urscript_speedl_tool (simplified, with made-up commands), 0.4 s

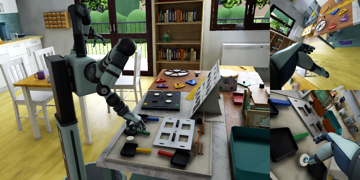R -30 602 997, 0 100 0, 99 0 -14, 62, tips 13 2 105, 20 77 106, 5 77 105, -8 34 55. L -317 317 1911, 0 100 0, -86 0 -52, 81, tips 13 10 103, 18 -89 104, 3 -89 105, -11 -90 102. Base. Camera 1518, -2 36 93, 100 5 0

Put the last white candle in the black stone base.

right: speedl(in_tool([-0.035, -0.045, 0.013, 0.00, 0.01, 0.04]), a=5)
right: rq_move(56)
right: set_thumb([0.000, 0.000, 0.000])
right: set_index([0.000, 0.000, 0.000])
right: set_middle([0.000, 0.000, 0.000])
right: set_ring([0.000, 0.000, 0.000])
left: speedl(in_tool([0.001, 0.000, 0.000, 0.00, 0.00, 0.00]), a=5)
left: rq_move(0)
left: set_thumb([0.000, 0.000, 0.000])
left: set_index([0.000, 0.000, 0.000])
left: set_middle([0.000, 0.000, 0.000])
left: set_ring([0.000, 0.000, 0.000])
set_base([0.000, 0.000, 0.000])
